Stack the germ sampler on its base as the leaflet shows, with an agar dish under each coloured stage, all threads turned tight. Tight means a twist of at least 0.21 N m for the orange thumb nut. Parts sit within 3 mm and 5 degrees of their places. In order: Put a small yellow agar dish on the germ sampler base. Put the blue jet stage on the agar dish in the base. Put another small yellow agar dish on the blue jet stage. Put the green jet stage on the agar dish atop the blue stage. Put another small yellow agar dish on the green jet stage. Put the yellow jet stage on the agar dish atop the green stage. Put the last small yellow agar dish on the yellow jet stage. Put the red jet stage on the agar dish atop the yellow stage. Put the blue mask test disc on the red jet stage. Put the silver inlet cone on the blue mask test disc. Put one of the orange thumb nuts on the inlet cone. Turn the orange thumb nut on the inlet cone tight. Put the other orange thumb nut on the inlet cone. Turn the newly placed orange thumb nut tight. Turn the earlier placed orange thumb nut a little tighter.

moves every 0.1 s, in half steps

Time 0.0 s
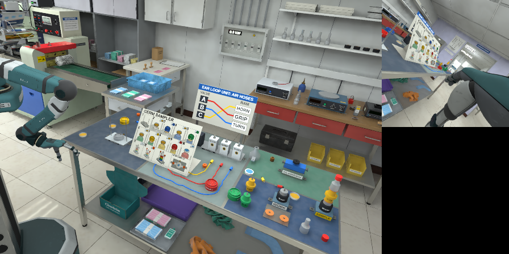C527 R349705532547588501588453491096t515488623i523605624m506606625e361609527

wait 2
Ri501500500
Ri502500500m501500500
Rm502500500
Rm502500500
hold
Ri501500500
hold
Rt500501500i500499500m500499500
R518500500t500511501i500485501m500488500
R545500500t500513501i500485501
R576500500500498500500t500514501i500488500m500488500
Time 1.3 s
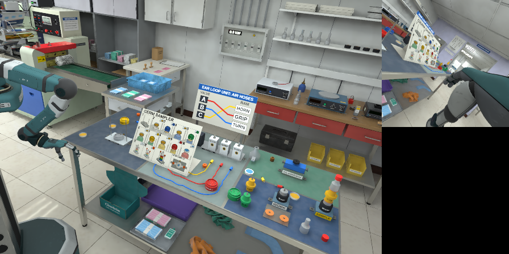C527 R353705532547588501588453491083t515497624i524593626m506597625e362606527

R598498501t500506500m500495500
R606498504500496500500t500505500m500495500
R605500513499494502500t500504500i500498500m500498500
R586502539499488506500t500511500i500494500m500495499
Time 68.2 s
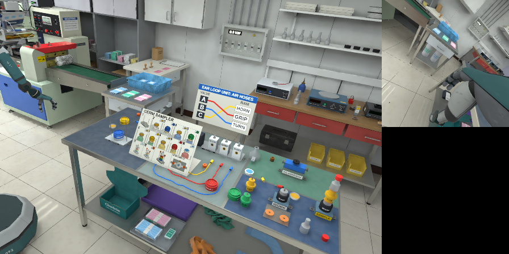C527 R250709676500600500569500573067t515506625i524588625m506588625e205578623

B502500502
R500500500 B507500500
R499500502 B514500499
B521500499
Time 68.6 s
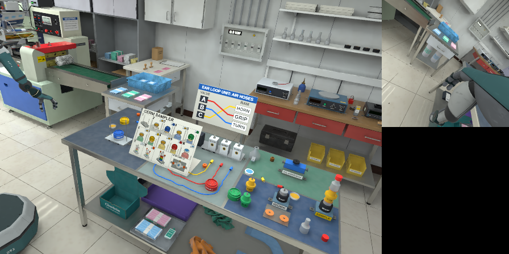C527 R251709678500600500568500573067t515506625i524588625m506588625e206578625

B527500499
B533500499
B539500499
B545500500
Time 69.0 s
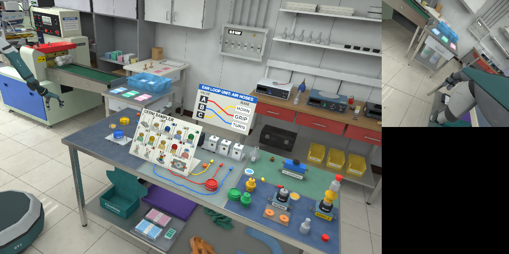C527 R259709689500600500569500573067t515506625i524588625m506588625e214578636

B550500500
B555500499
B560500499
B563500499
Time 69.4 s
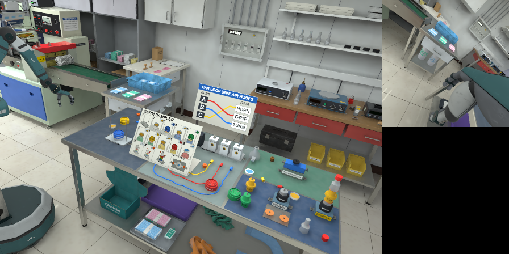C527 R273709707500600500569500573067t515506625i524588625m506588625e228578654

B567500499
B570500499
B573500500
B574500499
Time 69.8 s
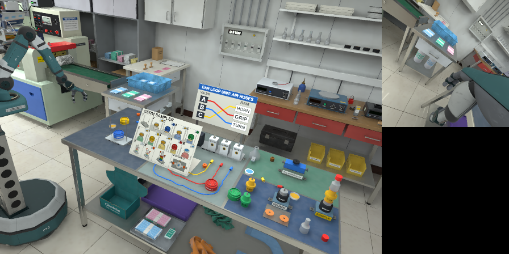C527 R290709730500600500569500573067t515506625i524588625m506588625e245578677

B576500499
B577500499
B577500499
B577500499
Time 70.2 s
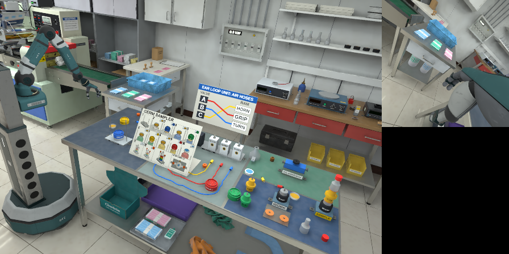C527 R309709755500600500569500572067t515506625i524588625m506588625e264578702

B576500499
B575500499
B573500499
B571500499
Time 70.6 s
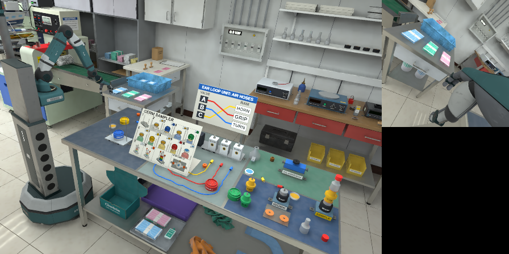C527 R328709780500600500569500572067t515506625i524588625m506588625e283578727

B567500499
B564500499
B559500500
B555500500
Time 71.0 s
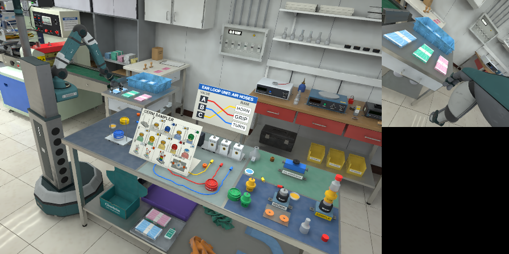C527 R345709801500600500569500572067t515506625i524588625m506588625e299578748

B550500500
B546500499
B540500499
B534500499
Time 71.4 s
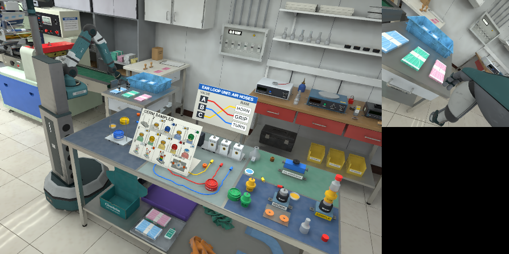C527 R356709816500600500569500572067t515506625i524588625m506588625e311578763

B527500500
B521500500
B515500500
B509500500
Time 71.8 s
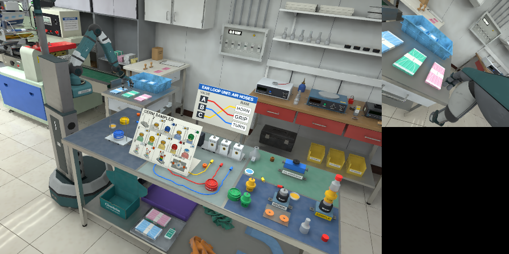C527 R362709824500600500569500572067t515506625i524588625m506588625e316578771

B503500498
B500500492
B499500481
B500500469
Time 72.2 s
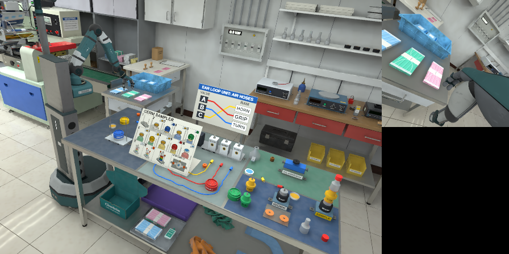C527 R365709822500600500571500570067t515506625i524588625m506588625e318578771

R503500499 B500500458
B500500449
B500500441
B500500433
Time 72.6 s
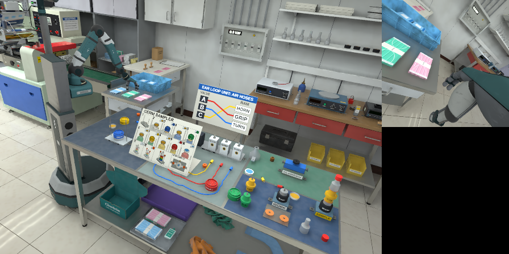C527 R378709808500600500580500560067t515506625i524588625m506588625e324578764

B500500427
R501500498 B500500422
B500500418
R501500498 B500500416
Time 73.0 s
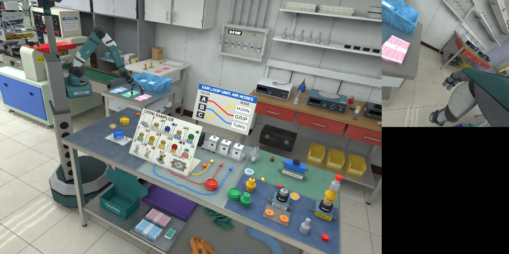C527 R394709784500600500591500540067t515506625i524588625m506588625e331578752

B500500416
B500500418
B500500421
B500500426
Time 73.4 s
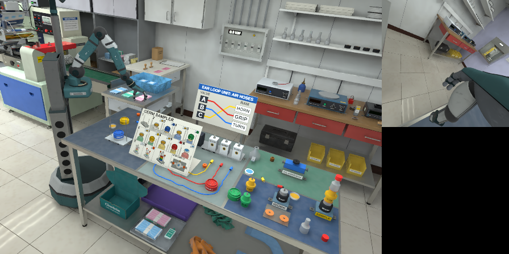C527 R404709754500600500598500518067t515506625i524588625m506588625e336578738

B500500431
B500500438
R500500500 B500500446
B500500456
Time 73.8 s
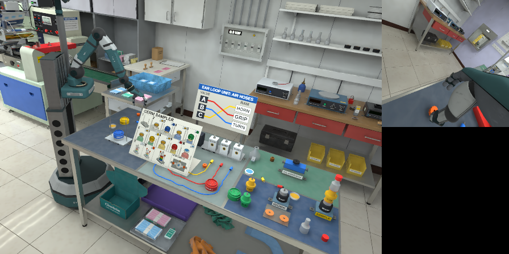C527 R407709730500600500600500499067t515506625i524588625m506588625e337578727

B500500465
R500500500 B500500476
R499500502 B500500488
hold
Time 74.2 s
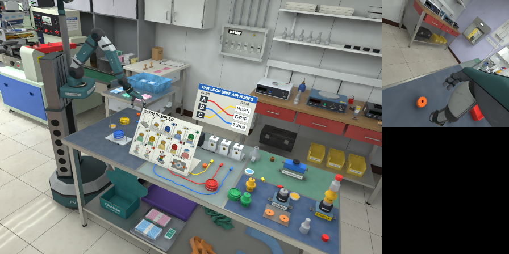C527 R407709720500600500600500492067t515506625i524588625m506588625e337578722

hold
hold
R502498496t500498500i500502500m500502500 B500500500
R513490484500504500500t500493500i500506500m500506500
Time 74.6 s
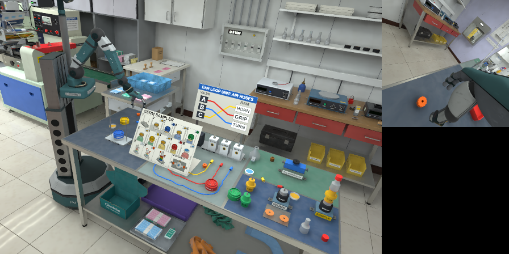C527 R407709720500600500600500492068t515505625i524588625m506588625e337578722

R525484468500508500500t500494500i500506500m500506500
R544492444500512500500
R561506423500514500500
R569514414500516500500
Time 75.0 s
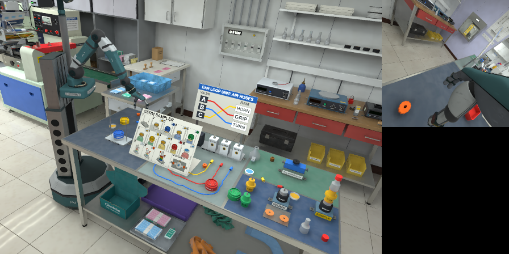C527 R416707710500600500599500484080t515500625i524594625m506594625e340580718

R568514411500516500500
R566512410498514499500
R566512410498514499500
R568512411498512499500
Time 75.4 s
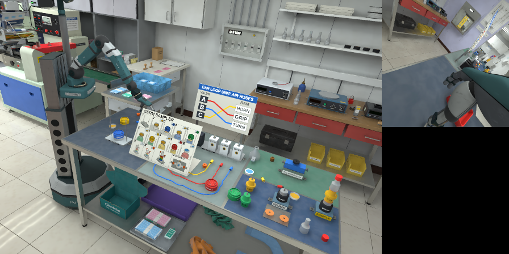C527 R430710692499600500597501474080t515500625i524594625m506594625e348589710

R569512409498512499500
R568512411499512497500
R568514411499512497500
R568514411498510499500
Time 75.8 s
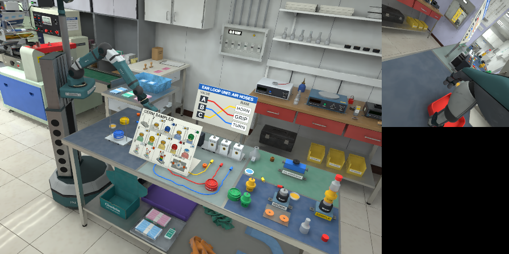C527 R444713674500600500594500466080t515500625i524594625m506594625e355600702

R568514411498508499500
R568512411498508499500
R567512413499510497500
R567512413499508497500
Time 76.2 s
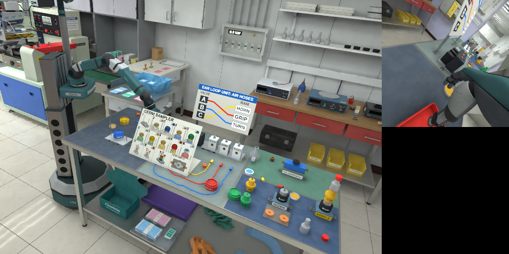C527 R458716656499600500592501460080t515500625i524594625m506594625e362617694

R567514417499508497500
R552518432
R533520456498504499500
R515514479
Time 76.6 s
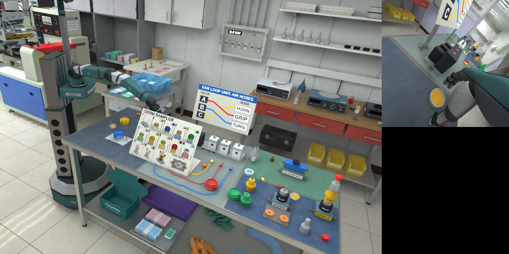C527 R469719643499600500590501456080t515500625i524594625m506594625e366640689

hold
hold
hold
R503516499
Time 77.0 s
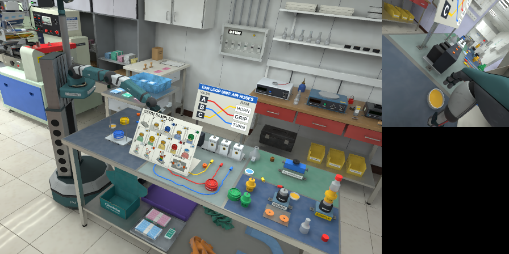C527 R470720642500600500590500456080t515499625i524594625m506594625e366643688

R503532499t500504500i500495500m500495500
R502540501
R502534501499500497500i500495500m500495500
R502522501t500504500i500495500m500495500
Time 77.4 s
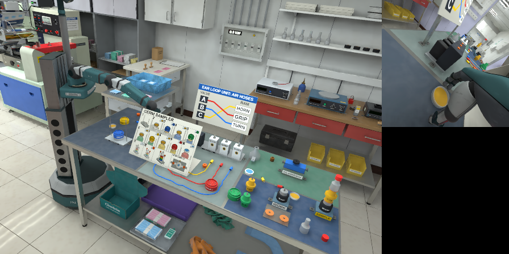C527 R470727642500600500590500456072t515503625i524589625m506589625e366650688

R500508500i500495500m500495500
Rt500504500i500495500m500495500
Rt500504500i500495500m500495500
Ri500495500m500495500
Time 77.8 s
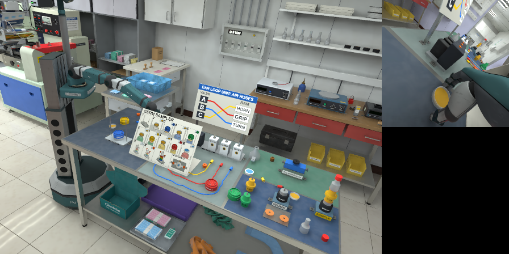C527 R470728642501600500590499456061t515507625i524583625m506583625e366650688

Rt500504500i500495500m500495500
R500500500t500504500i500495500m500495500
Rt500504500i500495500m500495500
Rt500504500i500495500m500495500
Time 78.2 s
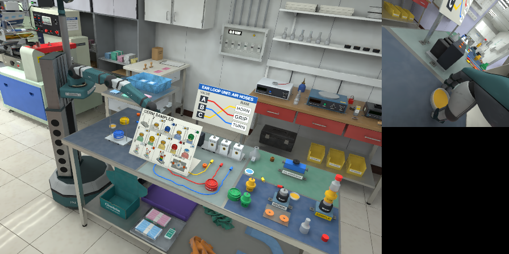C527 R470728642501600500590499456050t515512625i524577625m506577625e366650688

Rt500504500i500495500m500495500
Rt500501500i500499500m500499500
Rt500507499i500498499m500498499
Rt501512498i500496499m500496498
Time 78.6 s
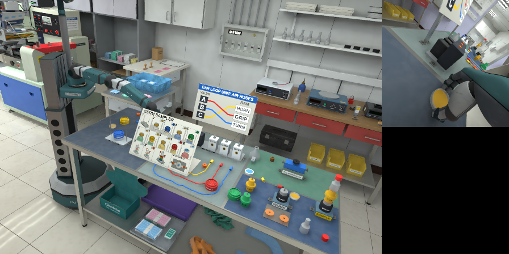C527 R470728642501600500590499456047t515513624i524575625m506575625e366650688

Rt501514498i499494499m500494498
R500494500
R499468502t500514499i499492499m500492499
R495444506
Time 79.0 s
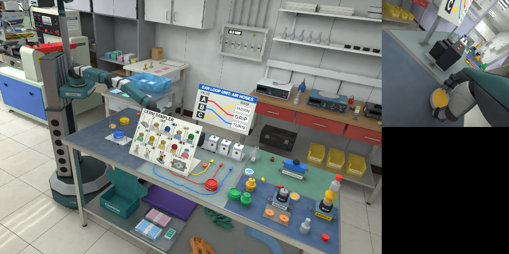C527 R470724642501600500590499456046t515514624i524574625m506575625e366647688

R479444528500498500500
R461462550501496503500
R446472567501494503500
R435478579502494501500
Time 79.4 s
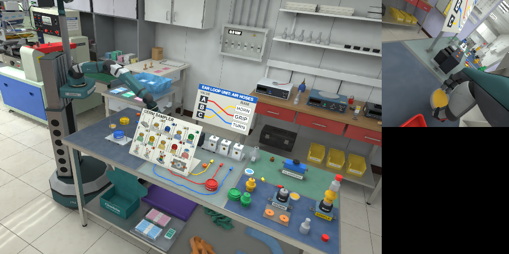C527 R462716652501600500591499459046t515513625i524574625m506574626e364624692

R430480590502492501500
R429484592501490503500
R429484592501490503500
R429484592501490503500
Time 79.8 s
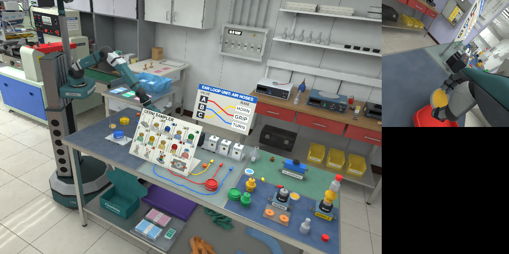C527 R447712670501600500594499465046t515513625i524574625m506574626e357603700

R428484593501490503500
R431484593501488503500
R431484593501488503500
R431484593501488503500
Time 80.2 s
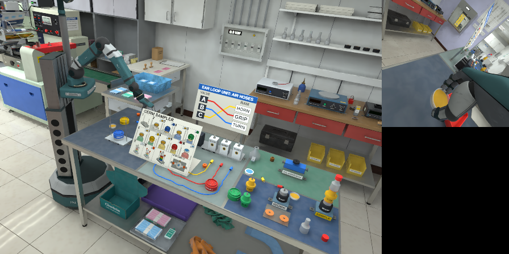C527 R432709689501600500596499473046t515513625i524574625m506574626e349590708

R431484593501486503500
R431484595501486503500
R431484595501484503500
R431484593501484503500
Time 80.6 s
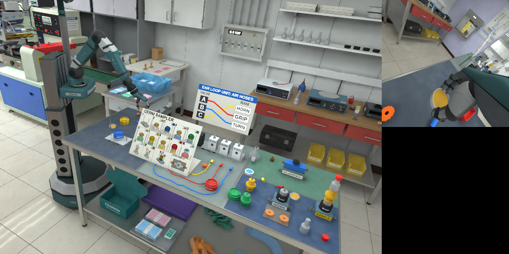C527 R417705707500600500599500483046t515513625i524574625m506574626e340581716

R437486585502484501500
R449488573502486501500
R467492551502490501500
R485496526
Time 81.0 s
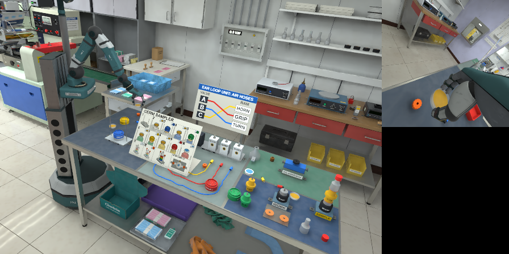C527 R407703720500600500600500491046t515513625i524574625m506574626e332575722

R497500510
hold
hold
hold
hold
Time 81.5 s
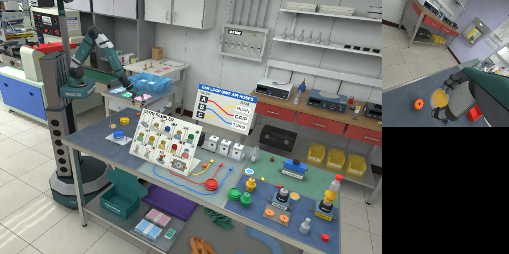C527 R407703720500600500600500491046t515513625i524574625m506574626e332575722

B500500505
B500500514
B500500525
R499500502 B500500536
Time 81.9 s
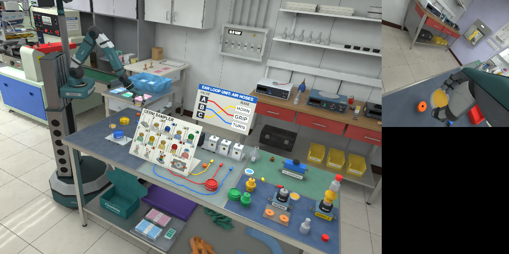C527 R407703725500600500600500495046t515513625i524574625m506574626e332575725

R499500502500498500500 B500500546
B500500556
B500500563
R500500500500500500500 B500500570
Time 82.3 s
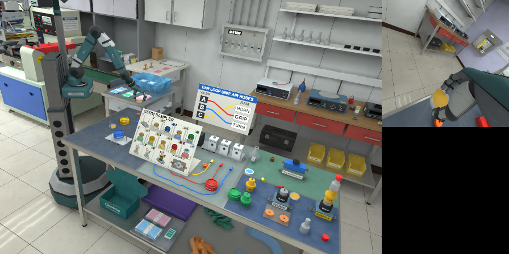C527 R406703745500600500599500511046t515513625i524574625m506574626e332575733

B500500576
R499500502 B500500580
B500500582
B500500584
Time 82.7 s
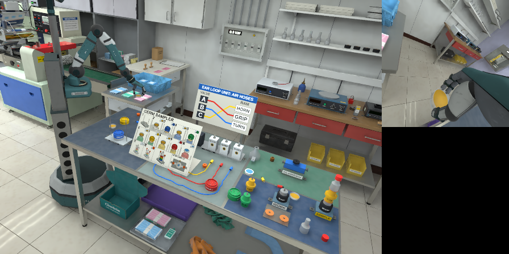C527 R398703775500600500594500533046t515513625i524574625m506574626e328575746

Rt502515498m500493498 B500500584
B500500581
B500500577
B500500573
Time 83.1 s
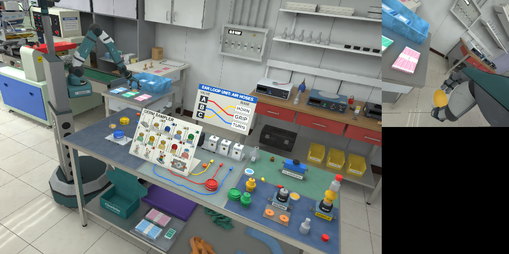C527 R383703802500600500584500554046t516514625i524574625m506574626e322575758

B500500567
B500500559
B500500551
B500500541
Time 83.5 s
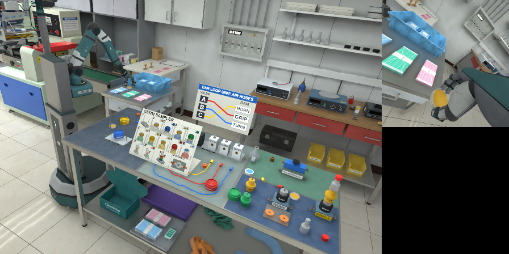C527 R368703820500600500573500568046t516514625i524574625m506574626e316575766

R503500499t500514498 B500500531
B500500520
hold
R501500498 B497500501
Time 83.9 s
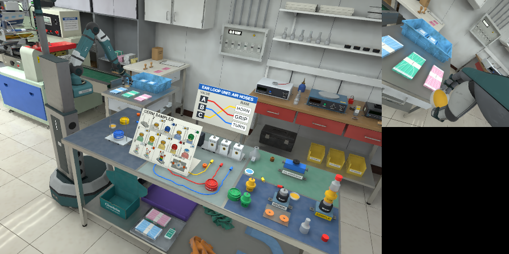C527 R362703826500600500569500573046t516513624i524574625m506574626e313575769

B492500499
B485500500
B479500500
R498498499 B472500500
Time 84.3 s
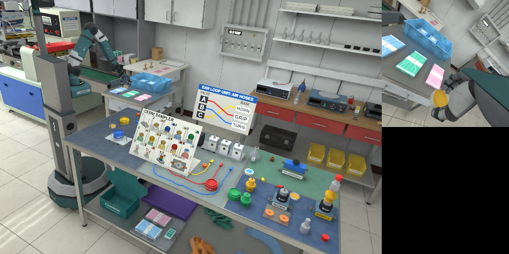C527 R358703821500600500569500573046t516513624i524574625m506574626e310575764

B466500500
B460500500
B455500500
B450500500
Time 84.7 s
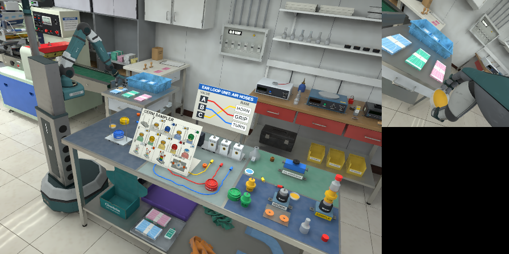C527 R349703808500600500569500573046t516513624i524574625m506574626e300575751

B445500500
B440500500
Rt499514498 B436500500
B433500500
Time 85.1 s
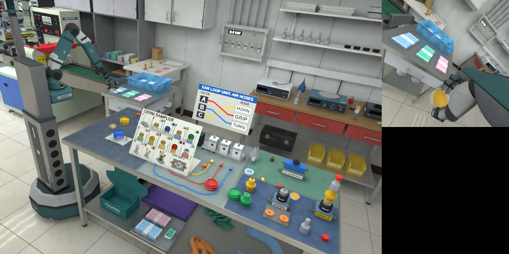C527 R334703789500600500569500573046t516513624i524574625m506574626e286575732

B429500500
B427500500
B425500500
B424500500
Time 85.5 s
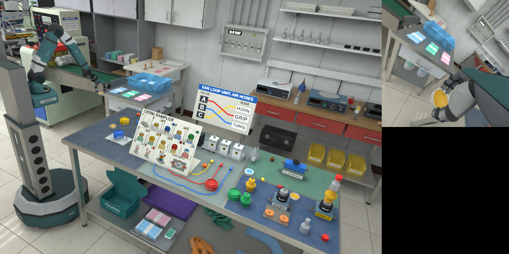C527 R316703765500600500569500573046t515513624i524574625m506574626e268575708

B423500500
B422500501
B423500501
B424500500
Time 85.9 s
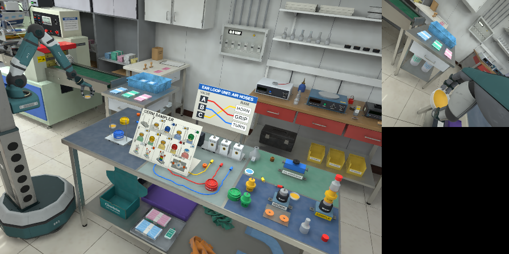C527 R297703739500600500569500573046t515513624i524574625m506574626e249575682

B426500500
B428500500
B430500500
B433500500
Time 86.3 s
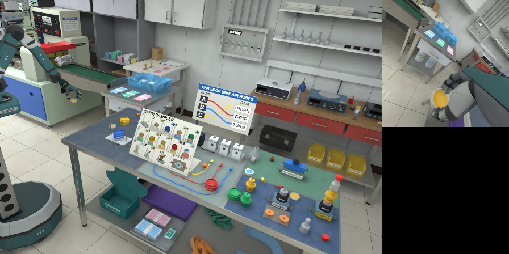C527 R279703715500600500569500573046t515513624i524574625m506574626e231575658

B437500500
Rt501515498m500493497 B441500500
B445500500
B451500500
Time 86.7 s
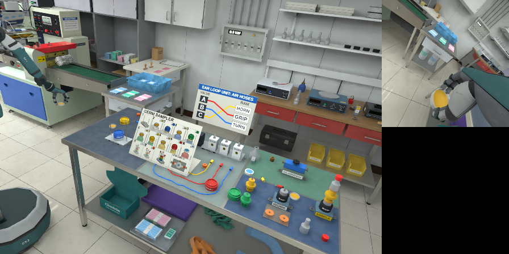C527 R264703694500600500569500573046t515513624i524574625m506574625e216575638

B456500500
B462500500
B467500501
B473500501
